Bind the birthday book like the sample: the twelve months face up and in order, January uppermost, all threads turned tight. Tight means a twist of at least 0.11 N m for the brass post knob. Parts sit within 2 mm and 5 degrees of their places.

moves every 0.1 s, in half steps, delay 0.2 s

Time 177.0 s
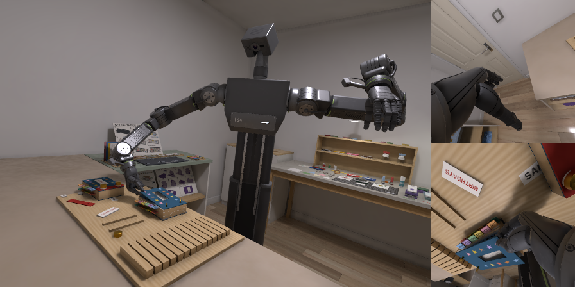C506 R435581471584530455479595523000t513535603i520543605m506545605r492536547l482535542e429503545 L609493403500600500528500596081t513510603i518411604m503410605r489410602l476412586e670476471

R500498503t500499500i500501500m500500499
R498498504t500498500i500501500m500500499
R495498506i500501499m500501499
R487492513t500498499i500502499m500501499
R479482519t501495500i500506500m500505500r500499501l500499501
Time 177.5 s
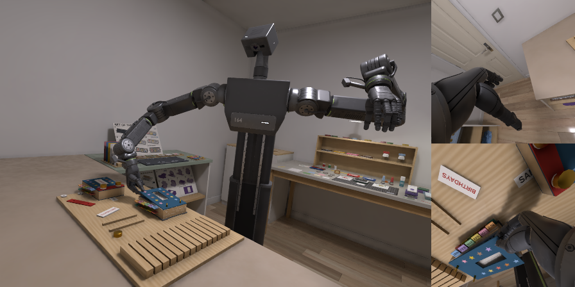C506 R434581472581540457471591530001t512533604i521545606m506547606r492536547l482535542e426499543 L609493403500600500528500596081t513510603i518411604m503410605r489410602l476412586e670476471

R479452519t501494500i499507500r500500503l501498502
R489426511t500496501i500504500r500499504l500499503e474408500
R500414503i499501500l501498504e482414509
R503422500500498500500t500497501i500503500m500503500r500497504l500499505e498456524
R485448509497488510500t500492500i500509500m500508500r500499504e513500536
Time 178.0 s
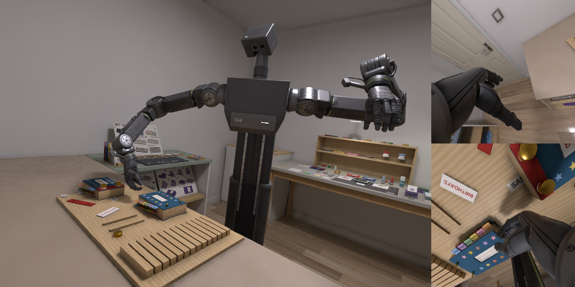C506 R430573474580541457470591530012t513527604i520552605m506552606r492536550l482534545e423486544 L609493403500600500528500596081t513510603i518411604m503410605r489410602l476412586e670476471

R454474523494476522500t500486500i500514500m500513500r500499503e517520535
R423494537491460537500t500483500i500517500m500517500l500500501e519530531
R399504546488448550500t500482500i500517500m500518500r500500501
R386508553486440557500t500484500i500515500m499516500
R382510556487438561500e519526528
